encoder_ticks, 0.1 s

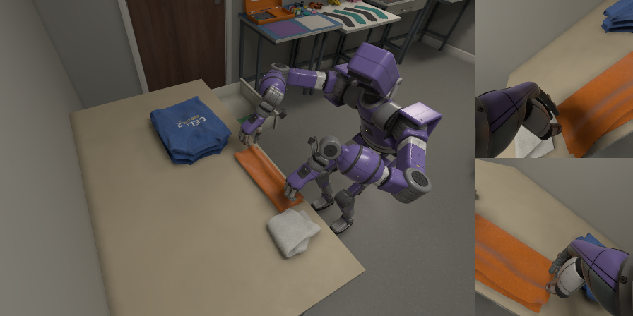R joints 134 40 -81 94 67 -82 54, 639 -142 874, -6 -1 -100, 100 0 -6, 17, tips 15 31 124, 21 63 126, 4 63 125, -12 63 122. L joints 128 42 -73 96 64 -85 51, 636 160 875, -5 0 -100, -100 0 5, 16, tips 15 -32 124, 21 -63 125, 4 -63 125, -13 -63 122. Torso joints 219. Base. Camera 1125 583 1697, -34 -60 -73, -88 48 2
3571,2501,1124,3119,2814,1113,2664,17,15,31,124,21,63,126,4,63,125,-12,63,122,3508,2525,1215,3137,2778,1076,2629,16,15,-32,124,21,-63,125,4,-63,125,-13,-63,122,219,0,0,2048

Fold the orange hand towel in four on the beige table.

3571,2501,1124,3121,2814,1113,2666,25,15,27,125,21,68,125,4,67,125,-12,68,122,3509,2526,1215,3138,2779,1074,2630,25,15,-26,125,21,-67,126,4,-67,126,-13,-67,122,219,0,0,2048
